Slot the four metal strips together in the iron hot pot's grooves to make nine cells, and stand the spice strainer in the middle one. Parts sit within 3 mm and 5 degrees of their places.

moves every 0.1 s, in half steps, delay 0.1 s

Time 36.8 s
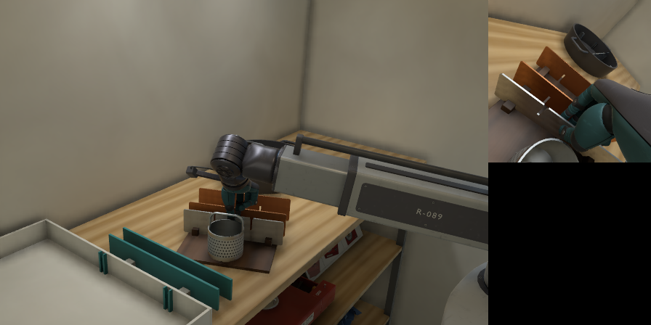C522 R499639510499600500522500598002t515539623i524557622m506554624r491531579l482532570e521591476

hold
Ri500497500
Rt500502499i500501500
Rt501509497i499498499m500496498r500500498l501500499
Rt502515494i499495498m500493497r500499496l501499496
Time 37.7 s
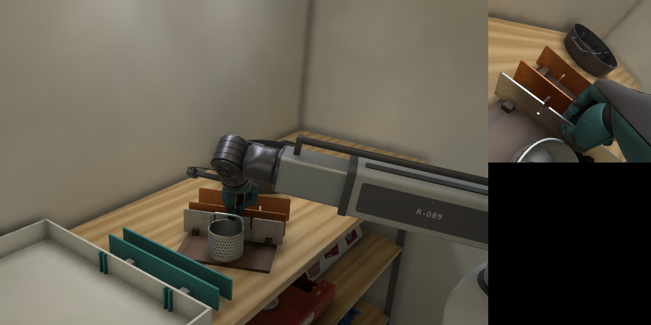C522 R499639510499600500522500598000t515541621i523554621m506554622r491530575l483531566e521591476

R501484503r500499496l501499496e499484502
R501468503r500499496l500499496e500468500
R501452503r500499496e497454501
R499442502r500499496l500500498e497444501
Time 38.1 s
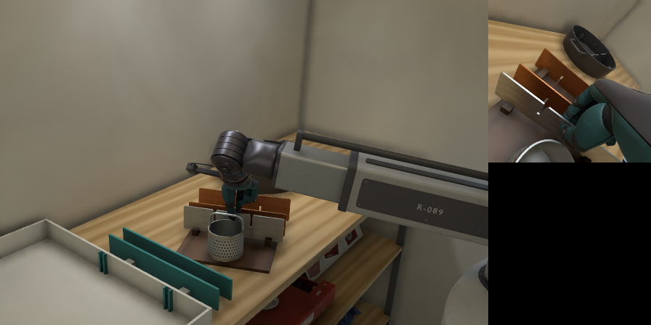C522 R499637510500600500522500598000t515541621i523554621m506554622r492529571l484530561e521588476

R499434502r500500496e497438501
R501442503e499444502
R501450503r500500496l500501499e500450500
R502454501e500454500
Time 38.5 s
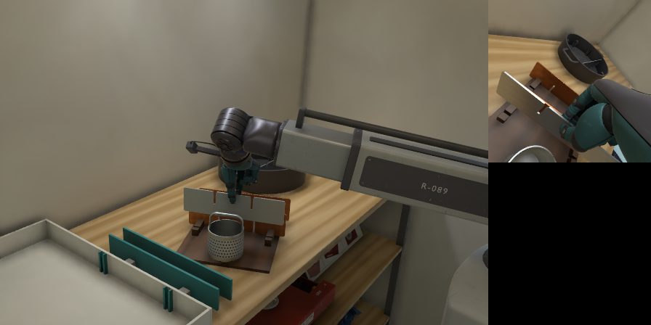C522 R499624510499600500522500598000t515541621i523554621m506554622r492528567l483530558e521576476

R502462501e500460500
R501478503
hold
hold
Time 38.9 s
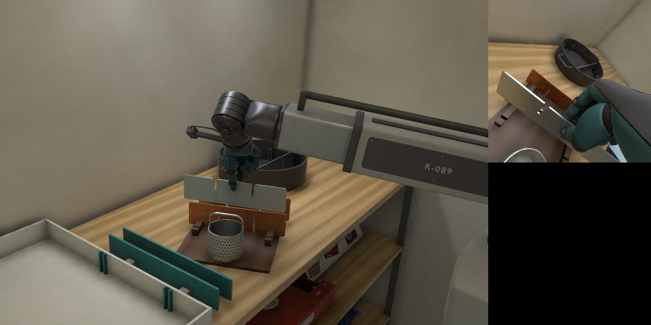C522 R499617510499600500522500598000t515541621i523554621m506554622r492528565l483531556e521569476

hold
hold
hold
R503496520498494499500
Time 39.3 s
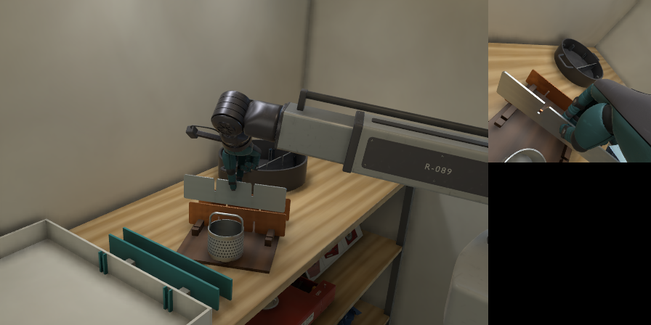C522 R499617510499600500522500598000t515541621i523554621m506554622r492528565l483531556e521569476

R505496543498488499500
R509498573500480500500
R513498592500472500500t501515493i499493498r500501498
R515498605500468500500
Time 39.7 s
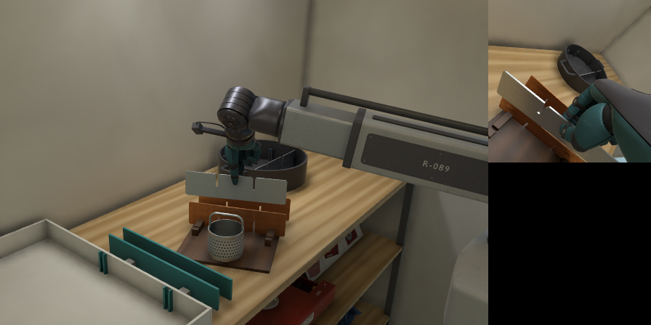C522 R500617520500600499511501599000t515541621i523554621m506554622r492528565l483531556e524569483

R515498609502466501500
R514498611501466503500
R513498613501466503500
R513498613502466501500
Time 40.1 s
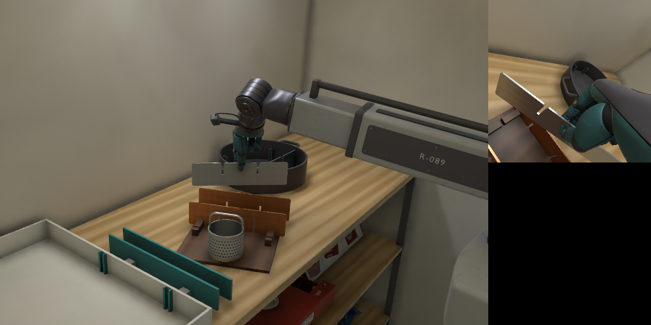C522 R503617540500600499490501600000t515540621i523554621m506554622r492529564l483531556e531569502

R516498612502466501500
R515498609502468501500
R514496611502468501500
R514496611500466500500
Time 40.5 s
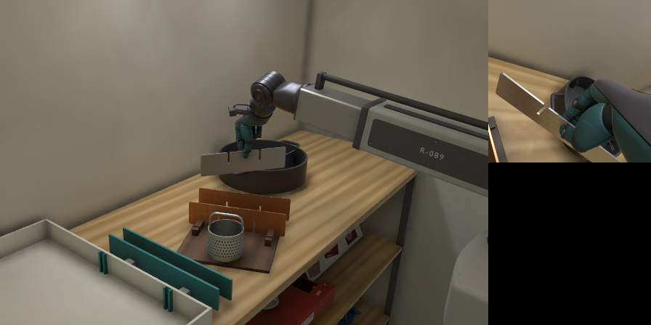C522 R505617563500600499467501594000t515540621i523554621m506554622r492529564l483531556e538569523

R515498614499466502500
R515498614501466503500
R514498611501466503500
R514500611502466501500
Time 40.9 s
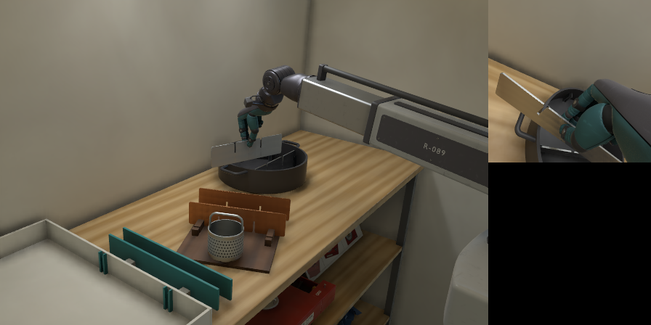C522 R508617586501600499445501584000t515540621i523554621m506554622r492529564l483531556e543569547

R512502610502468501500
R512504606501468503500
R512506597501470503500
R510506575501478503500
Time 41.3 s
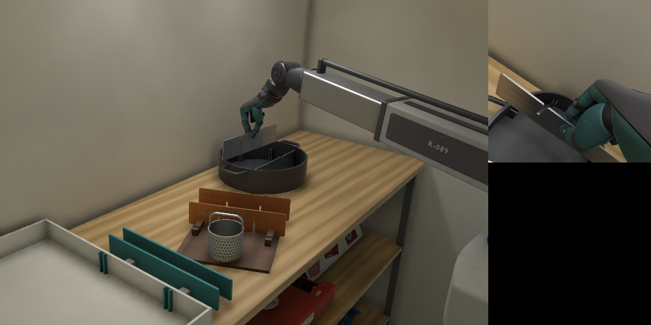C522 R511618611500600499425501566000t515540621i523554621m506554622r492529564l483531556e548569572

R505504550499486502500
R503500524
R501498507502498501500
hold
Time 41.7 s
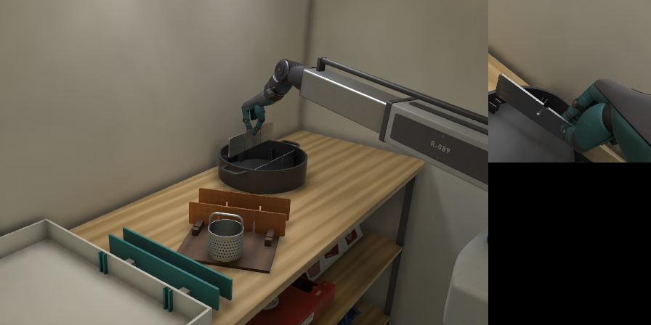C522 R512620620500600499419500559000t515540621i523554621m506554622r492529564l483531556e550571586

hold
hold
hold
R501496498
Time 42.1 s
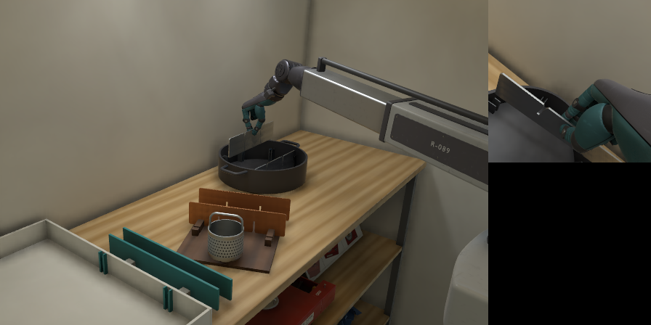C522 R512620620499600500419500559000t515540621i523554621m506554622r492529564l483531556e550571586

hold
R501496498
hold
hold
